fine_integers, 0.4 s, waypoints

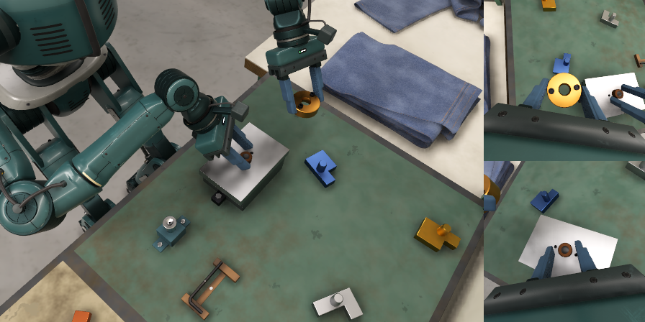R 505 57 78, 53 32 -79, 53 -85 1, 40. L 537 212 134, 57 -21 -80, -35 -94 0, 60. Base. Camera 739 -323 746, -29 46 -84, 78 62 7
50476,5740,7844,-27030,-7817,-9407,3973,53692,21238,13397,28319,-5039,9504,5960,0,0,0

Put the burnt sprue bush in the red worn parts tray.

50478,5734,7846,-27026,-7816,-9405,0,53653,21232,13516,28305,-5051,9520,4961,0,0,0
